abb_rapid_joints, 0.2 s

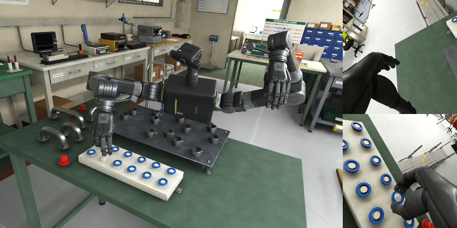R joints 131 45 -97 82 92 -67 22, 664 -230 923, 0 0 -100, 95 30 0, 25, tips 15 27 124, 24 66 125, 6 67 125, -10 41 62, -21 40 56. L joints 156 56 -82 91 97 -107 36, 473 314 1135, 0 0 -100, -100 0 0, 96, tips 15 12 123, 21 -106 124, 4 -106 125, -13 -107 122, -28 -104 102. Torso joints 103. Base. Camera 1306 93 1411, -89 -14 -43, -19 98 8
T_ROB_R: MoveAbsJ [131.0,45.1,-97.2,82.3,92.1,-66.9,21.9], vmax, fine, tool0;
T_ROB_R: g_MoveTo 24.8;
T_ROB_R: Set_thumb [15.2,26.5,123.9];
T_ROB_R: Set_index [24.1,65.6,125.3];
T_ROB_R: Set_middle [6.3,67.1,124.9];
T_ROB_R: Set_ring [-9.5,40.5,61.6];
T_ROB_R: Set_little [-20.7,39.6,55.9];
T_ROB_L: MoveAbsJ [155.6,55.9,-81.5,90.5,96.7,-107.5,36.2], vmax, fine, tool0;
T_ROB_L: g_MoveTo 96.0;
T_ROB_L: Set_thumb [15.1,12.0,123.1];
T_ROB_L: Set_index [21.1,-105.7,124.2];
T_ROB_L: Set_middle [4.0,-106.2,125.3];
T_ROB_L: Set_ring [-12.5,-106.9,121.5];
T_ROB_L: Set_little [-28.1,-104.4,102.2];
Set_torso [102.8];
Set_base [0.0,0.0,0.0];

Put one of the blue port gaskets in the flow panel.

T_ROB_R: MoveAbsJ [133.6,44.8,-95.9,88.8,96.3,-68.1,20.4], vmax, fine, tool0;
T_ROB_R: g_MoveTo 9.7;
T_ROB_R: Set_thumb [16.0,39.8,120.3];
T_ROB_R: Set_index [23.0,58.6,123.3];
T_ROB_R: Set_middle [6.3,60.5,122.6];
T_ROB_R: Set_ring [-9.5,40.5,58.6];
T_ROB_R: Set_little [-20.7,39.7,53.9];
T_ROB_L: MoveAbsJ [155.4,56.0,-81.6,90.7,96.7,-107.3,36.3], vmax, fine, tool0;
Set_base [0.1,0.0,0.0];
